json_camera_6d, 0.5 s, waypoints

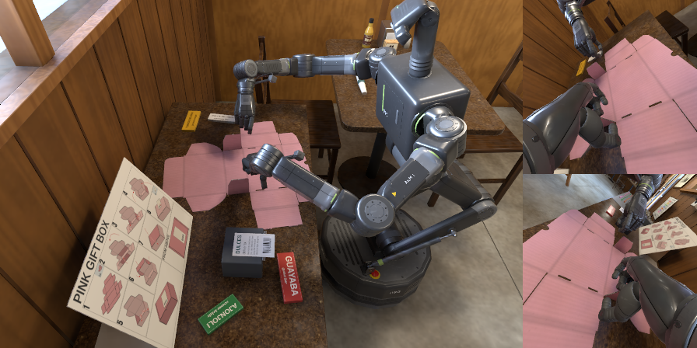R -43 -168 1353, 0 78 63, 1 63 -78, 26, tips 16 18 106, 16 75 107, 6 43 74, -10 40 66, -22 39 60. L -4 14 1165, -3 66 75, 28 72 -63, 26, tips 16 -19 107, 16 -75 108, 6 -43 74, -10 -40 66, -22 -39 60. Base. Camera 899, 0 -72 -70
{"right": {"position": [-0.043, -0.168, 1.353], "rotation": [1.000, -0.003, 0.010, 0.010, 0.629, -0.777], "gripper": 0.026, "thumb": [0.016, 0.018, 0.106], "index": [0.016, 0.075, 0.107], "middle": [0.006, 0.043, 0.074], "ring": [-0.010, 0.040, 0.066], "little": [-0.022, 0.039, 0.060]}, "left": {"position": [-0.004, 0.014, 1.165], "rotation": [0.958, -0.194, 0.209, 0.284, 0.724, -0.629], "gripper": 0.026, "thumb": [0.016, -0.019, 0.107], "index": [0.016, -0.075, 0.108], "middle": [0.006, -0.043, 0.074], "ring": [-0.010, -0.040, 0.066], "little": [-0.022, -0.039, 0.060]}, "base": [0.000, 0.000, 0.000]}

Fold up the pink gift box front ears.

{"right": {"position": [0.084, -0.188, 1.415], "rotation": [0.990, -0.102, 0.101, 0.142, 0.621, -0.771], "gripper": 0.026, "thumb": [0.016, 0.018, 0.106], "index": [0.016, 0.075, 0.108], "middle": [0.006, 0.044, 0.075], "ring": [-0.010, 0.041, 0.065], "little": [-0.022, 0.039, 0.060]}, "left": {"position": [0.136, 0.048, 1.173], "rotation": [0.988, -0.109, 0.111, 0.155, 0.749, -0.644], "gripper": 0.026, "thumb": [0.017, -0.018, 0.107], "index": [0.017, -0.075, 0.108], "middle": [0.006, -0.043, 0.075], "ring": [-0.010, -0.040, 0.066], "little": [-0.022, -0.039, 0.060]}, "base": [0.000, 0.000, 0.000]}
